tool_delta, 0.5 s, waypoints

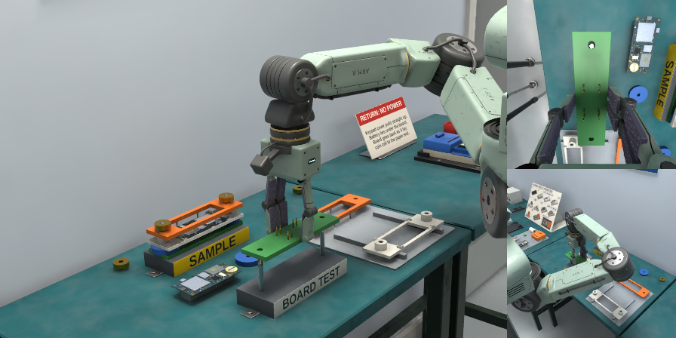R 44 501 1143, 0 100 -1, -75 0 66, 51. Base. Camera 616, -1 33 94, 100 4 0

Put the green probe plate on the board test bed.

R500500514500500500490 B500500500
